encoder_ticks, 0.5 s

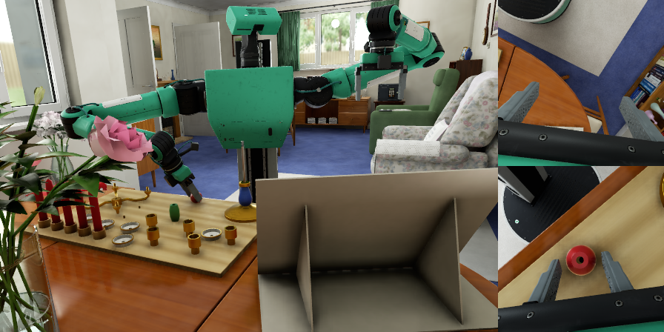R joints 75 61 -94 130 99 -69 112, 352 -179 40, -31 35 -88, 75 66 0, 55. L joints 11 108 17 127 122 -100 41, 352 406 344, 0 0 -100, 0 100 0, 110. Torso joints 478. Base. Camera 1427 134 427, -96 -11 -26, -10 99 -5
2897,2742,976,3524,3173,1264,3326,55,2174,3279,2240,3489,3434,905,2510,110,478,0,0,2048

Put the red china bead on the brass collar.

2891,2737,972,3527,3156,1271,3335,27,2174,3279,2240,3489,3434,905,2510,110,478,0,0,2048
